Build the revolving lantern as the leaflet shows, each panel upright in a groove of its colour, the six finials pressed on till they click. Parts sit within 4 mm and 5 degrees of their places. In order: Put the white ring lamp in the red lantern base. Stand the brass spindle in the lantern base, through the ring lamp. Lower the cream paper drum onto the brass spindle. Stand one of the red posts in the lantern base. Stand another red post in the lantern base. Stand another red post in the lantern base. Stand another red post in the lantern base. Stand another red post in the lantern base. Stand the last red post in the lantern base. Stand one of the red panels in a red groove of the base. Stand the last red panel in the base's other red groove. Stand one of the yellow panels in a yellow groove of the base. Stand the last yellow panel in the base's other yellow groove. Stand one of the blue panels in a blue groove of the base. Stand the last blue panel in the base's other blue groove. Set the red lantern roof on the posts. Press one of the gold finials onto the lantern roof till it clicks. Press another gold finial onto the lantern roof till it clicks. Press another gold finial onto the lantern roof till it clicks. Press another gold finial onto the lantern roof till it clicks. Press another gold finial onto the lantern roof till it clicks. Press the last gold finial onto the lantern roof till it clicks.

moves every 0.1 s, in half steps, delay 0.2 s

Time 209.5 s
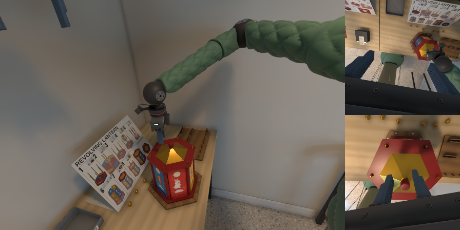C529 R477607388500600500515500599038e582513445 L434494339500600500540500591110e437457213

R446512505500540500500e437506487
R444518505500540500500
R444524505502540502500
R448536503502540502500
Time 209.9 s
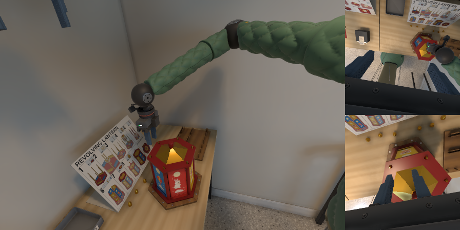C529 R467609389500600500539500592038e574512444 L434494339500600500540500591110e437457213

R448552505500540500500
R452566506500538500500e431532479
R458584504500536502500
R468596500502532502500
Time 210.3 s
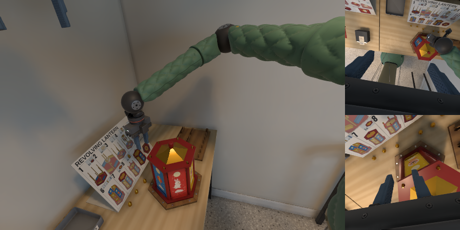C529 R454619391501600499566500575038e560517440 L434494339500600500540500592110e437457213

R482594501502526500500
R492574498500516500500e459544482
R498546498500508502500
R500516496
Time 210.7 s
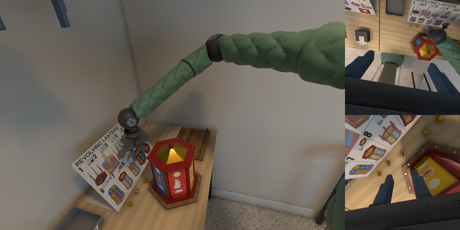C529 R448638392501600500580499559038e552527437 L434494339500600500540500591110e438457213

hold
hold
hold
R500518500500500500493
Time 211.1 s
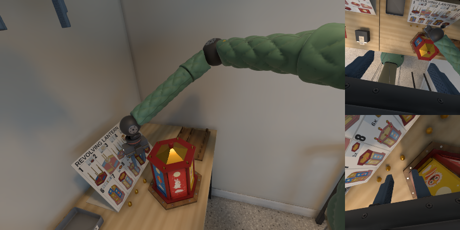C529 R448642392500600500582500558038e551527436 L434494339500600500540500591110e437457212

R500538500
R502552498
R500554498e471536485
R500558498e469538482
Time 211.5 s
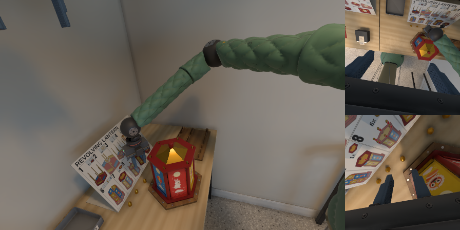C529 R447648392500600500582500558031e550531436 L434494339500600500540500592110e437457213

R502558496e471540483
R502556496e475544483
R502556498e471544481
R502556498e473542481
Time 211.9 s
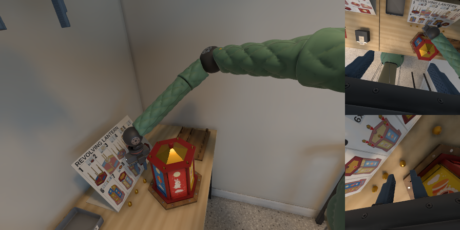C529 R447660392500600500581500558031e546538433 L434494339500600500540500591110e438457213

R500556498e471544479
R502552496e477542481
R500540498e475536481
R502524498
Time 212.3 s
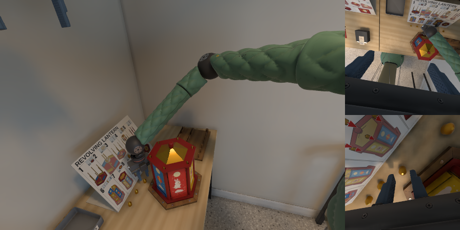C529 R447671392500600500581500558031e544542432 L434494339500600500540500591110e438457213

hold
hold
hold
R502496496500500500469
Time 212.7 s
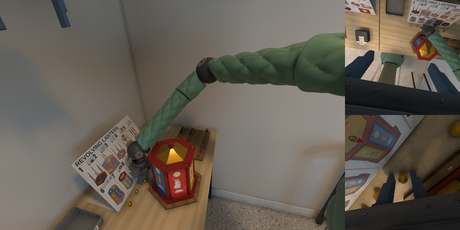C529 R447677392500600500582500558031e543546430 L434494339500600500540500591110e438457213

hold
hold
hold
R502482498
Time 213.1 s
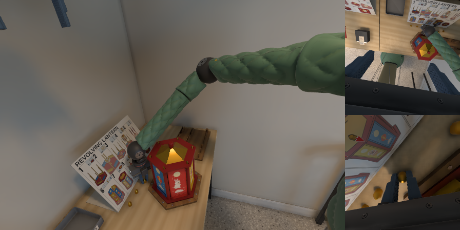C529 R447677392500600500582500558017e543546430 L434494339500600500540500591110e438457213

R502454498
R500422498
R502396498e511454513
R502382498e511446513
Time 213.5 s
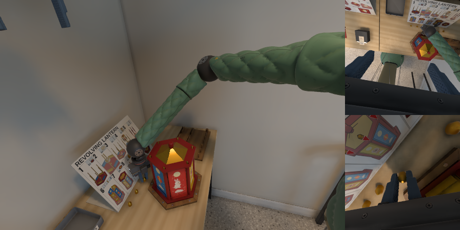C529 R447669392500600500581501558017e545542432 L434494339500600500540500591110e438457213

R500378498e509444510
R504380496
R506382494500496498500
R516382491500490500500e521452511
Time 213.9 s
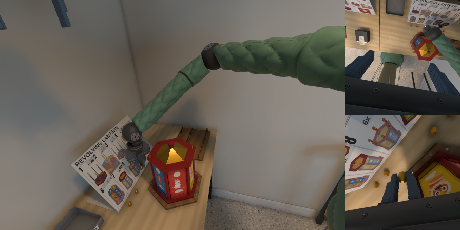C529 R448646392499600500581501558017e551529436 L434494339500600500540500591110e438457213

R527384485500488500500e524450509
R543394480502486500500
R557402473500482498500
R576416466500478498500
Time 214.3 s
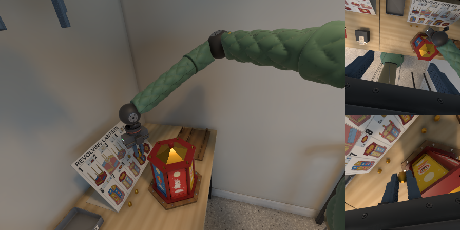C529 R453623390499600500577501564017e559518440 L434494339500600500540500591110e438458213

R588434460500474498500e553476515
R600456455500472498500e557484515
R602476453500472498500e553496513
R604494453500472500500e555504513
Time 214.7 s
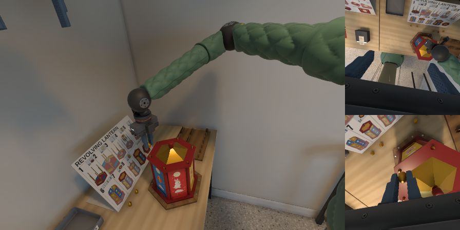C529 R470609382499600500564500577017e573512443 L434494339500600500540500591110e438457213

R607508451500472500500e552510511
R604520453500472498500e544516508
R602534455500470498500e540526506
R582538462500472498500e528526505
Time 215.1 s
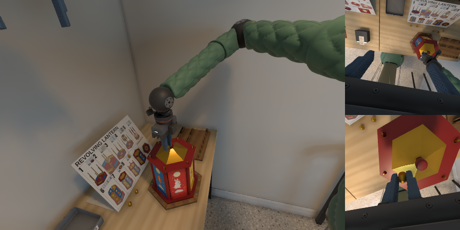C529 R491611373499600500548500588017e586514446 L434494339500600500540500592110e437457213

R557538473500478500500e514522503
R533528482500486500500
R514514491
R502502496500498500500
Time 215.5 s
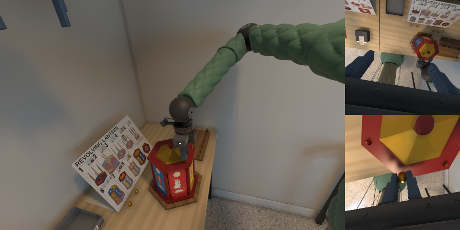C529 R504618368499600500533500594017e591518447 L434494339500600500540500592110e437457213

hold
hold
R502504496
R500512496
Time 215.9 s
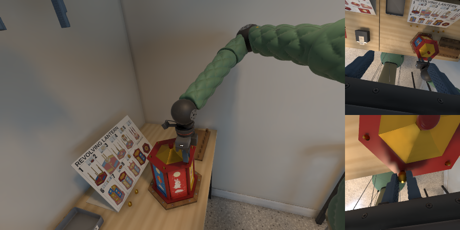C529 R504619368500600500532500595017e592518447 L434494339500600500540500591110e437457213

R500516498
R500516498
R502516496
R500516496
